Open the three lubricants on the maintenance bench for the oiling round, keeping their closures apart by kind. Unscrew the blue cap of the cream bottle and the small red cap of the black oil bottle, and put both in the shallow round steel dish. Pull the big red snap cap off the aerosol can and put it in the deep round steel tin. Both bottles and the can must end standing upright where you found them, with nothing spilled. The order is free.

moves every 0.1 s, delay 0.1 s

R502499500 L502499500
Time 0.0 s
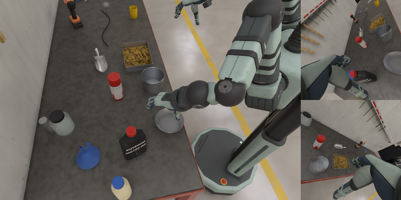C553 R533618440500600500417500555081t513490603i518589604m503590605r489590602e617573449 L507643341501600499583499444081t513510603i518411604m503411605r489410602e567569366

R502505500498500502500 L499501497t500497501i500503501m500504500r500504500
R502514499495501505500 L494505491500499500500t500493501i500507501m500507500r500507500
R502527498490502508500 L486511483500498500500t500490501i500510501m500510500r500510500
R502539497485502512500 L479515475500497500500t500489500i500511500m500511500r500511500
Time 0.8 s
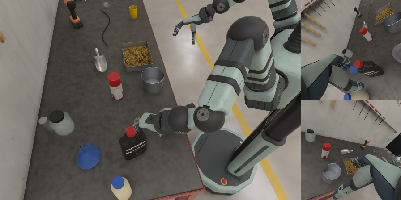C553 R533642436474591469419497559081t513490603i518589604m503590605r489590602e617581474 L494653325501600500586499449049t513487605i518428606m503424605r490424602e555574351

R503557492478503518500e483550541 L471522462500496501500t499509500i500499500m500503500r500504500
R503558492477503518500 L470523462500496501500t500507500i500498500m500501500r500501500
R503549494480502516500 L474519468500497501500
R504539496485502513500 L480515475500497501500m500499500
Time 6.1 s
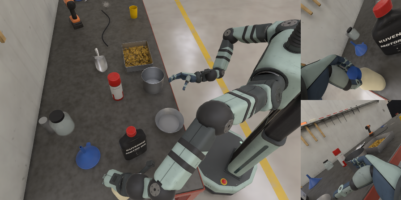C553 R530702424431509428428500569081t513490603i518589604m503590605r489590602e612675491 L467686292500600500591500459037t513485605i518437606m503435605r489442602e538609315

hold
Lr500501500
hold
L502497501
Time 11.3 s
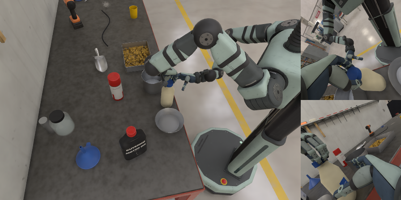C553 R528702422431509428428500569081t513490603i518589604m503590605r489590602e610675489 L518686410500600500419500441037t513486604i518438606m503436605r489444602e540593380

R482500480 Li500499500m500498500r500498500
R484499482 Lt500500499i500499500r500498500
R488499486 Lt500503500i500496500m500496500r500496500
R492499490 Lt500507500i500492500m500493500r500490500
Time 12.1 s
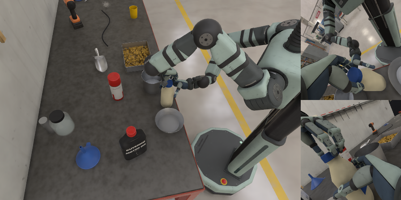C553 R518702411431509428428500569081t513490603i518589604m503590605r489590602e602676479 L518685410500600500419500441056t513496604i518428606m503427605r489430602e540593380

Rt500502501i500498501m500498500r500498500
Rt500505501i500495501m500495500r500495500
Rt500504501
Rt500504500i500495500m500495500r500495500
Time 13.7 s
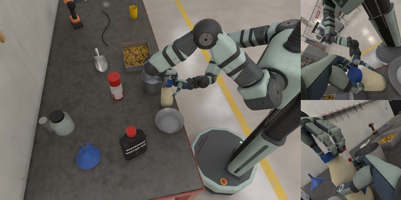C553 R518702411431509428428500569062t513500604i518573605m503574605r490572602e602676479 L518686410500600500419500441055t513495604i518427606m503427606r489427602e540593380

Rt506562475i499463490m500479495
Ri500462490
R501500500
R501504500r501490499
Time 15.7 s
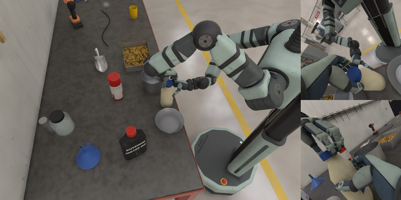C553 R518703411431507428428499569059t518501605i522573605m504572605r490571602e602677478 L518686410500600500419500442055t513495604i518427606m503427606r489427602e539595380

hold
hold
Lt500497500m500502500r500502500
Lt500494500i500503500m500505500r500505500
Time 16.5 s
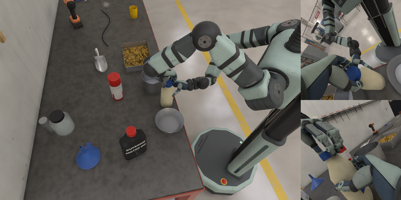C553 R518703411431507428428499569059t518501605i522573605m504572605r490571602e602677478 L517687410500600500419500442045t513489604i518430606m503432606r489432602e539595380

Lt500496500i500504500m500506500r500505500
Lt500496500i500505499m500500499r500505500
Lt500501500i500505499r500506500
Li500506500r500506500
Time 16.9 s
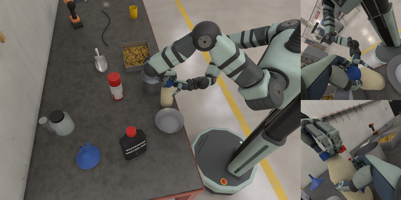C553 R518703411431507428428499569059t518501605i522573605m504572605r490571602e602677478 L517686410500600500419500442039t513487605i517435605m503435606r489439602e539595380

Lt501489498i500505499m500505499r500501500
Lt503465489i500518496m501512498
Lt505457482i499524492m501515496
Li499524492
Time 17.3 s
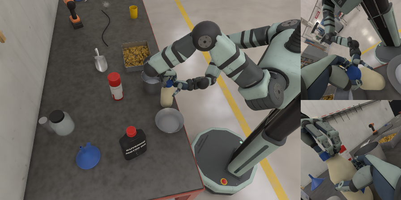C553 R518703411431507428428499569059t518501605i522573605m504572605r490571602e602677478 L517687410500600500419500442035t513484604i518437605m503436605r489441602e539595380

Lt505458481i499527491m501517495r500502500
Lt505456478i499529490m500518495
Lt506452472i498532487m500520493
Lt507450469i498533486m501521492
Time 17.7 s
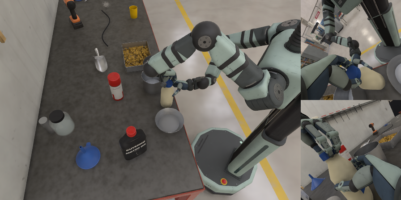C553 R518703411431507428428499569059t518501605i522573605m504572605r490571602e602677478 L517686409500600500419500442034t513483604i519437605m503436605r489442602e539595380

Lt507449468
L500500500500499500500t507449467i497535485m502522492
L500500501500495500500
L500500501500490500500r501507498
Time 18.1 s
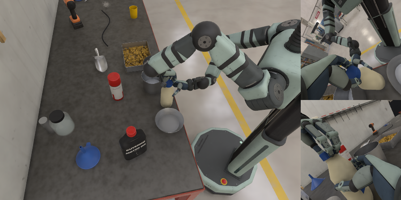C553 R518703411431507428428499569059t518501605i522573605m504572605r490571602e602677478 L517686409500600500419500441034t513483604i518437605m504436605r489443602e539595380

L501500501500486500500
L501500501500485500500
L500500501500484500500t511448466r500503499
L500500501501483500500
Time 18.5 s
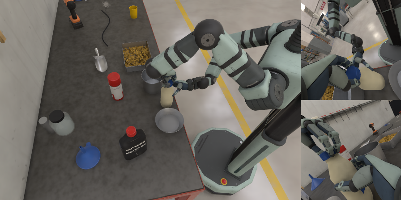C553 R518703412431507428428499569059t518501605i522573605m504573605r490571602e602677478 L517686410500600500430500428033t508483604i520439605m504436605r490444602e540592379

L500500501501482501500t516448466i497532486r501507498
R502510498 L499500500500482501500t518448466r501510497
L499500500500482500500
L498500501500482500500t522447465i497530486m499523491
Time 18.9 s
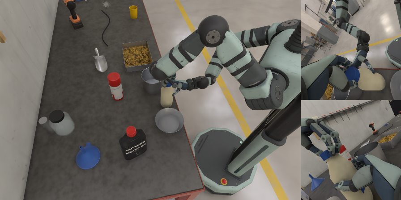C553 R518703412431507428428499569059t519501605i522573605m504573605r490571602e602677478 L518686410500600500449500414032t501483603i520441605m505436605r489441603e543589378

Rt500561474i496463490m500481496 L499500501500482501500
L498500500500481501500t526447464
L499499500500481500500t527446464i497527488m499521492
L498499500500481501500
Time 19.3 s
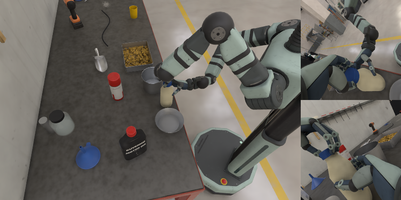C553 R518704412432507427427499569057t522503605i523573605m504573605r490572602e603677479 L518687410500600500470500405031t497484602i520444604m504437605r489441603e545586377

L499499501500481501500
L499499500500480501500
L499499500500480500500
L499499500500480500500
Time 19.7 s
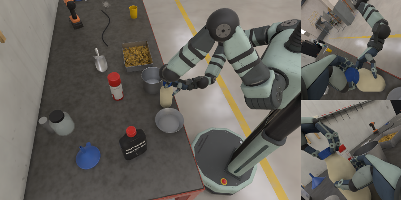C553 R518704412432507427427499568057t522504605i523573605m504573605r490572602e603677479 L518687410500600501493501400030t496484602i521445604m503437605r489441603e548583377

L499499500500480501500
L500499501500481501500i497528486
L503500502500484499500t513446463i498534484m503519493r500498500
L504500502500487499500t507448465i500536483r499492502
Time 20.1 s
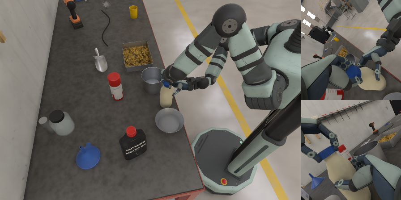C553 R518704412431507428427499569057t522503605i523573605m504573605r490572602e603677478 L516686410499600500519500402032t520483604i518437606m500439605r490449601e553581378

Lt501451468m504517493
Lt494454470i504536484m503515493r500502500
L505500501500500499500r501509497
Lt489455471i505536484
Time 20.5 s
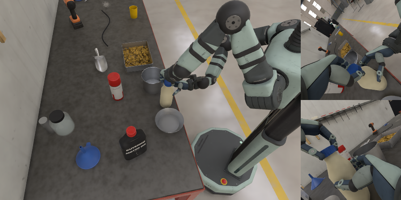C553 R518704412431507428428499569057t522503605i523573605m504572605r490572602e603678478 L516686410498600500531501405025t533477602i513437605m500442604r489442603e555580380

Lt488455471m504514494r500497501
Rt498558477i494465491m500482496r500491499 Lt487457473i504533487
Rt497552483i494470493m500485497r500492499 Lt485461480i504530490m504512495e497499492
Rt496545489i494474496m500487498r500494500 Lt483466484i503526492m504512495e494497481
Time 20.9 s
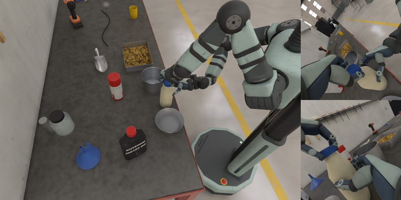C553 R518704412431507428428499569057t522503605i523573605m504573605r490572602e603678478 L516686410498600500531501405028t530478603i514436605m500440604r489446602e555579380

Rt495536493i495479497m500490498r500495500 Lt484471489i501522494m503512496r500500499e492497475
Rt494529496i496483498m500492499r500496500 Lt488477492i501517496m503511496e491498473
R501504497t494526497i497484499m500493499r500496500 L502500501500492499500t494484496i500511498m502510497r501503499e497497484
R501500498t493524498i497486499r500497500 L501500502500479499500t502484497i499509498
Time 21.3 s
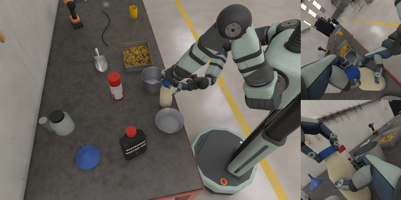C553 R518704412430508429428499570058t521503605i520574605m504573605r490572602e602678478 L517686410499600500532500405035t506485604i518439605m503436605r489442602e552577369

R502499499t493523498m500493499 L500500502500466500500t506485498i499506499m501509498r501502499
R502499499t494522499i498487500m500494500 L501500501500458500500t508486498i499504499m501507498
Rt496521499i499488500r500497500 L501500500500453500500t508483497r500501500e533497537
Rt496520499 L502500500501452500500t507481497i499506499m501507498e527501530
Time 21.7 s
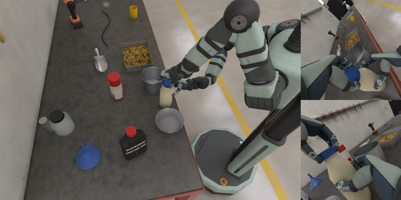C553 R518704411431509428428500570059t519502604i519573605m503573605r489572602e602677478 L517686411500600500569500427036t507487604i518440605m503437605r490442602e561575378

Rt497520499m500494499 L501500500501451501500t506480497i498508499m500508498e520505528
Ri500489499r500498500 L500501500500451500500t505481497r500502500e508509523
Rt498519499 L500501501500455500500i498510498e496511516
L500500501500460500500m501509498e488512511
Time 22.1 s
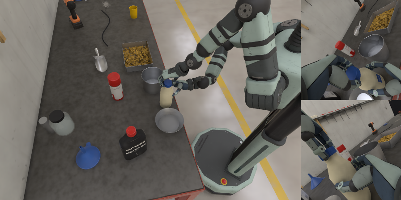C553 R518703411431509428428500569059t518502605i519574606m503574605r489573602e602677479 L517686411500600500599500487036t511485604i518438605m503436605r490442602e569576388

Ri499489500 L501501500500472500500e488510507
L502501500500487500500
hold
hold
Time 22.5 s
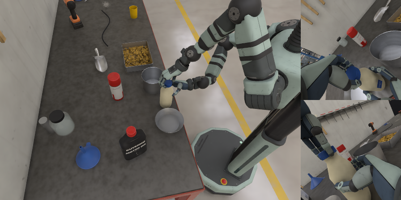C553 R518703412431509428428500569059t519502604i520574605m503574605r489573602e602677479 L516686411499600500596501527036t511485604i517438605m503436605r490443602e566579391

Lt504483497
Lt502492499i500505499m501504499r500501500
Lt499500500i500500501m500500501r500499500
Lt500501500i500499500m500499500
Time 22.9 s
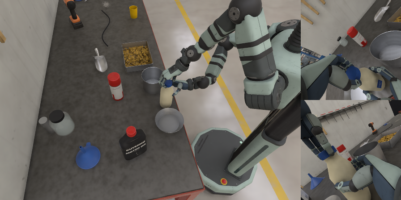C553 R518703412431509428428500569059t519502604i520574605m503574605r489573602e602677479 L516686411499600500596501527036t512485605i517437605m503436605r490443602e566579391

Lt500501500r500499500
Rt499519500i500489500r499498500 Lt500501500i500500499m500499499r500499500
Lt500502500i500499500r500498500
Lt500506500i499495500m500495500r500493500
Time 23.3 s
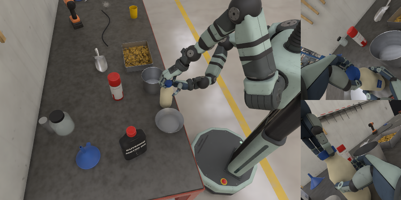C553 R518703412431509428428500569059t519502604i520574605m503574605r489573602e602677479 L516686411499600500596501527040t511487605i518435605m502433605r489441602e566579391

Lt501508500i499491500m501492500r501488500
Lt501506500i499491499m501491500r501485499
Lt501503500i500496500m501496500r500490499
Lt501501500m501501500r500496500
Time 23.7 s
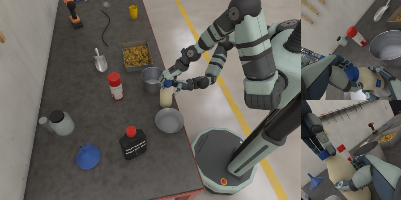C553 R518704411431509428428500569059t519502605i520574606m503574605r488573602e602677479 L517686411499600500596501527054t512493605i517427605m503426605r490430602e566579391

Li501502500m500503500r500501500
L501499499500508500500
Rm499495499 L501499499500521500500r500501500
L501499499500533500500
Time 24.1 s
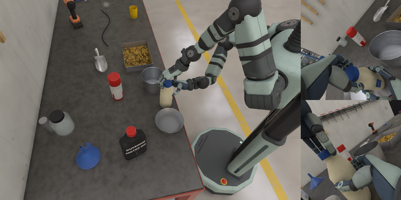C553 R518704411431509428428500569059t519502605i520574606m503574605r488573602e602677478 L517686411500600500597500524054t512494605i518428605m503427605r490427602e566579391

L502500499500540500500
L502500499500544500500
L502499499500545500500
L502499498500544500500
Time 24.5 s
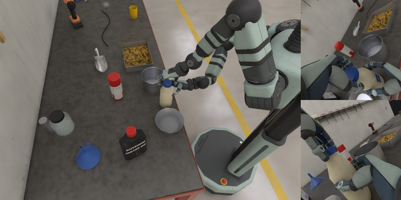C553 R518704411431509428428500569059t519503605i520574606m502574605r488573602e602677478 L517686411500600500592500462054t512494605i518428605m503427605r490427602e556576370

L502500498500544500500
L501499499500545500500
L501499499499546501500
L501499499500547501500
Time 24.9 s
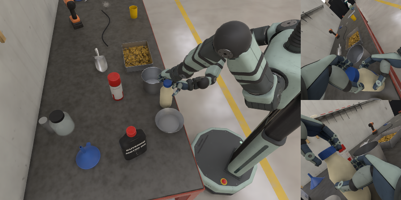C553 R518704411431509428428500569059t519502605i520574606m502574605r488573602e602677479 L517686410500600500552500415054t512494605i518428605m503427605r490427602e546582348

L502500499500547501500
L501499499499546500500
L501499499499546500500
L501499499500544500500
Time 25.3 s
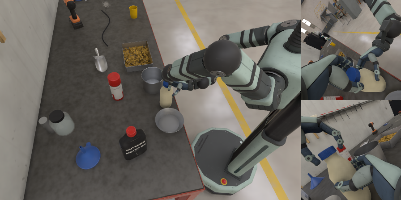C553 R518704411431509428428500569059t519502605i520574606m502574605r488573602e602677479 L517686410500600500496500400054t512494605i518428605m503427605r490427602e541586345

L502500499500538500500
L502500499499528500500
L502499500499514500500
hold
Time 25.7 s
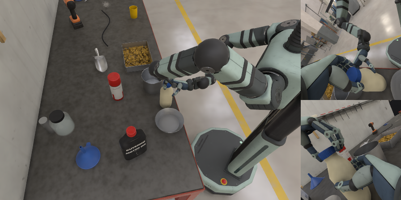C553 R518704411431509428428500569059t519502605i520574606m502574605r488573602e602677479 L517686410500600500444500417054t512494605i518428605m503427605r490427602e537590352

L501499499
hold
L500499499t500497500i500504500m500503500r500503500
L498499498t500495500i500506500m500505500r500505500
